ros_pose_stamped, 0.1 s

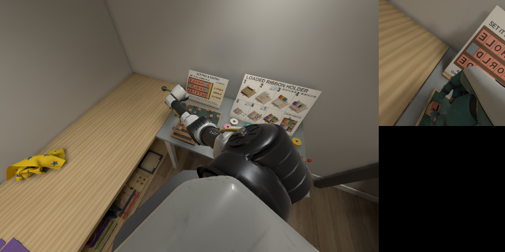R 579 -482 58, 12 6 -99, 48 -88 0, 13, tips 15 27 124, 16 67 126, 6 44 74, -10 40 66, -21 39 59. Base. Head -44 55. Camera 44 -55 737, 40 -40 -82, -70 -71 0
pose: {position: {x: 0.5792, y: -0.4825, z: 0.0576}, orientation: {x: -0.967, y: -0.246, z: -0.067, w: 0.016}}
gripper: {position: 0.0130}
thumb: {thumb_x: 0.0149, thumb_y: 0.0273, thumb_z: 0.1239}
index: {index_x: 0.0156, index_y: 0.0669, index_z: 0.1258}
middle: {middle_x: 0.0063, middle_y: 0.0436, middle_z: 0.0741}
ring: {ring_x: -0.0099, ring_y: 0.0398, ring_z: 0.0661}
little: {little_x: -0.0211, little_y: 0.0395, little_z: 0.0593}
base: {forward: 0.0000, left: 0.0000, turn_left: 0.000}
head: {pan: -0.775, tilt: 0.966}

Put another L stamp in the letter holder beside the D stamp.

pose: {position: {x: 0.5782, y: -0.4828, z: 0.0514}, orientation: {x: -0.967, y: -0.246, z: -0.067, w: 0.016}}
gripper: {position: 0.0128}
thumb: {thumb_x: 0.0148, thumb_y: 0.0274, thumb_z: 0.1239}
index: {index_x: 0.0154, index_y: 0.0667, index_z: 0.1257}
middle: {middle_x: 0.0062, middle_y: 0.0437, middle_z: 0.0742}
little: {little_x: -0.0207, little_y: 0.0395, little_z: 0.0589}
head: {pan: -0.772, tilt: 0.965}
